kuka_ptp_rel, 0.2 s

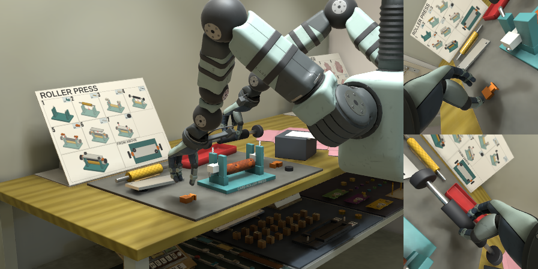R joints 138 1 27 97 29 -4 5, 585 -96 118, 0 0 -100, 100 -6 0, 24, tips 13 21 104, 20 58 105, 6 58 106, -9 36 46. L joints 143 28 19 124 25 16 -16, 493 218 69, -1 0 -100, -100 4 1, 36, tips 13 -15 104, 20 -64 105, 6 -63 105, -8 -34 56. Torso joints 669. Base. Camera -460 1219 493, 65 -73 -22, -75 -66 -2

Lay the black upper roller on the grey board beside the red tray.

R: PTP_REL {A1 -5.23, A2 1.93, A3 -3.38, A4 -4.05, A5 -3.74, A6 1.81, A7 -4.46}
R: GRIP(9.0)
L: PTP_REL {A1 0.09, A2 0.01, A3 0.00, A4 0.14, A5 0.04, A6 0.07, A7 0.05}
